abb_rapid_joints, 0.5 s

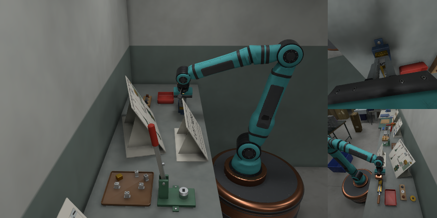R joints 15 -16 127 -18 66 86, 451 -170 53, -2 -30 -96, 100 -7 0, 16. Base. Camera 599 1356 795, -2 -89 -45, -100 3 -1
MoveAbsJ [14.8,-16.2,127.3,-18.5,66.3,86.4], vmax, fine, tool0;
g_MoveTo 15.8;
Set_base [0.0,0.0,0.0];

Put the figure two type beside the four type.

MoveAbsJ [19.8,-15.2,126.9,-18.3,64.4,81.7], vmax, fine, tool0;
g_MoveTo 8.9;
Set_base [0.0,0.1,0.0];
